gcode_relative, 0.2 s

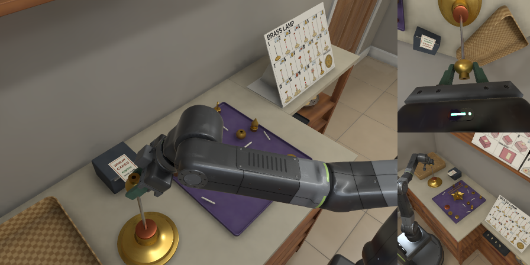R 607 272 275, 52 33 -79, -54 84 0, 45. Base. Camera 265 489 835, 43 -54 -72, -78 -63 1

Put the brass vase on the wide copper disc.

G91 G1 X-0.7 Y-0.2 Z-20.9 A0.0 B0.0 C0.0 S35.0
